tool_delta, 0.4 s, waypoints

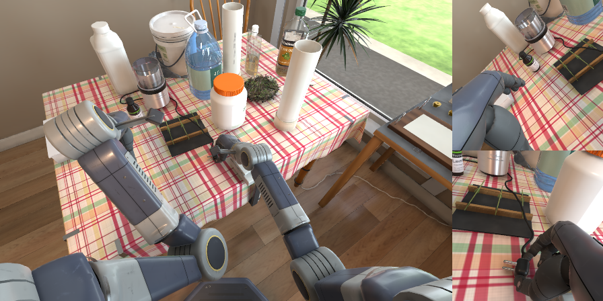R -35 642 465, -42 90 8, -13 -14 98, 12, tips 15 27 124, 15 65 125, 6 43 69, -10 40 61, -21 40 55. L -239 430 344, -3 100 9, 34 9 -93, 96, tips 15 19 119, 21 -113 121, 4 -113 122, -12 -114 117, -28 -111 97. Base. Head 0 53. Camera 663, 0 80 60, 100 0 0

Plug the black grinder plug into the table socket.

R501500497500500499488t501517495i502484495m500500496r500500497l500501497 L500500500501500500500t500501500i500498499m499501500l500499500 B500500500 E500500
